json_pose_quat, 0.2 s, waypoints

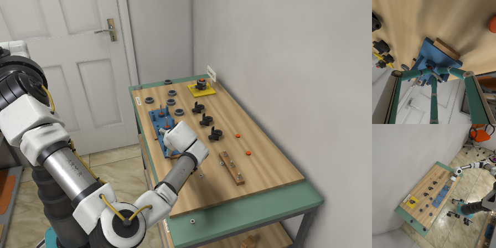R 466 -63 62, 14 73 -67, -99 12 -8, 18, tips 0 -15 199, 13 7 199, -13 8 199. Base. Camera 154 -885 782, 35 73 -59, 89 -45 -3
{"arm": {"position": [0.466, -0.063, 0.062], "rotation": [0.328, -0.616, 0.673, 0.243], "gripper": 0.018, "thumb": [0.000, -0.015, 0.199], "index": [0.013, 0.007, 0.199], "middle": [-0.013, 0.008, 0.199]}, "base": [0.000, 0.000, 0.000]}

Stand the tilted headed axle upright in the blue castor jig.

{"arm": {"position": [0.467, -0.064, 0.062], "rotation": [0.330, -0.617, 0.673, 0.241], "gripper": 0.008, "thumb": [0.000, -0.011, 0.199], "index": [0.009, 0.005, 0.199], "middle": [-0.009, 0.005, 0.199]}}
